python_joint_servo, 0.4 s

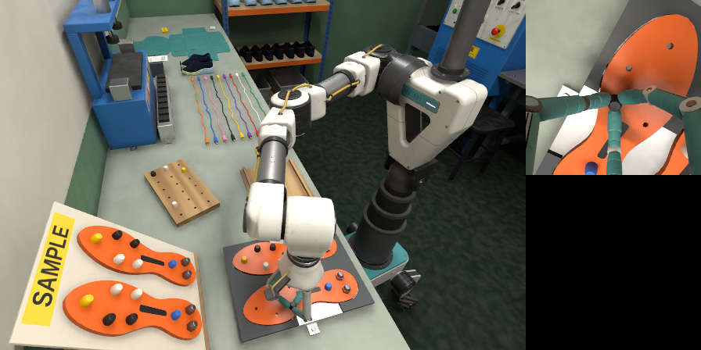R joints 93 -11 -83 48 -97 93 -21, 578 228 874, 0 1 -100, -18 -98 -1, 9, tips 0 -9 198, 10 6 198, -9 7 198. Torso joints 277. Base. Camera 777 452 1529, -34 -66 -67, -90 44 2
arm.servo_j([1.620, -0.199, -1.457, 0.834, -1.692, 1.624, -0.361])
arm.gripper.move(0.009)
arm.move_thumb(0.000, -0.009, 0.198)
arm.move_index(0.010, 0.006, 0.198)
arm.move_middle(-0.009, 0.007, 0.198)
torso.move(0.277)
base.move(0.000, 0.000, 0.000)

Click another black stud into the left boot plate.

arm.servo_j([1.600, -0.205, -1.469, 0.818, -1.700, 1.608, -0.370])
arm.gripper.move(0.067)
arm.move_thumb(0.000, 0.030, 0.178)
arm.move_index(-0.040, -0.023, 0.165)
arm.move_middle(0.038, -0.022, 0.167)
torso.move(0.276)
